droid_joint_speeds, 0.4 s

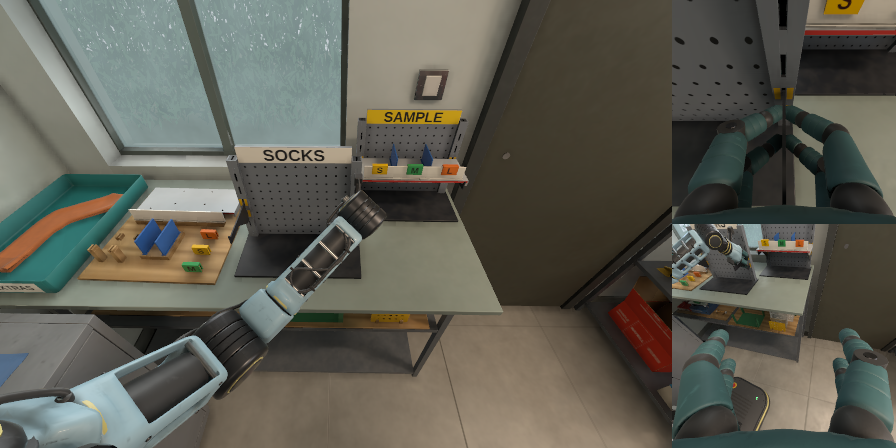R joints -44 1 96 138 -59 100 -140, 182 -403 267, 79 40 -48, 42 -90 -5, 112, tips 19 -66 131, 19 66 131, -19 66 131, -19 -66 131. L joints 38 -3 -33 78 -14 -76 133, 661 66 133, 73 13 -68, 16 -99 -1, 0, tips 19 6 130, 19 -6 131, -19 -6 130, -19 7 130. Torso joints 809. Base. Head 11 44. Camera 132 14 614, 71 14 -69, 19 -98 0

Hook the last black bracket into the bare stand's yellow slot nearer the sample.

[0.00, 0.00, 0.00, 0.00, 0.00, 0.00, 0.00, 0.00, 0.000, 0.000, 0.000, 0.000, 0.000, 0.000, 0.000, 0.000, 0.000, 0.000, 0.000, 0.000, 0.04, -0.02, 0.02, -0.09, 0.01, 0.05, 0.00, 1.00, 0.000, 0.000, 0.000, 0.000, 0.000, 0.000, 0.000, 0.000, 0.000, 0.000, 0.000, 0.000, 0.000, 0.000, 0.000, 0.000, 0.00, 0.00]
